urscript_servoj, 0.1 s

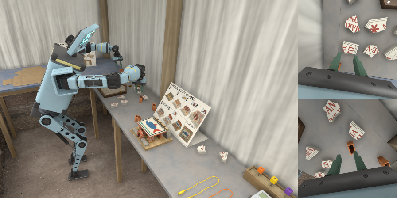R joints 121 27 -92 69 -86 92 -20, 621 -195 952, -1 -1 -100, 88 -48 -1, 37. L joints 130 61 -105 82 -80 79 -68, 574 431 957, 12 -11 -99, -99 -5 -12, 38. Torso joints 401. Base. Camera 164 -1687 1738, 30 82 -48, 94 -33 4
servoj([2.1170, 0.4691, -1.6114, 1.1988, -1.5065, 1.5996, -0.3429]) # right
rq_move(168) # right
servoj([2.2775, 1.0628, -1.8241, 1.4237, -1.3927, 1.3849, -1.1865]) # left
rq_move(168) # left
set_torso([0.401])
set_base([0.000, 0.000, 0.0000])

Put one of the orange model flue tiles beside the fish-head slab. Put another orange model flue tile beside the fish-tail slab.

servoj([2.1046, 0.4620, -1.6144, 1.1453, -1.5216, 1.5845, -0.4671]) # right
servoj([2.2555, 1.0579, -1.8103, 1.3137, -1.3711, 1.3727, -1.0265]) # left
set_base([0.000, 0.000, -0.0006])
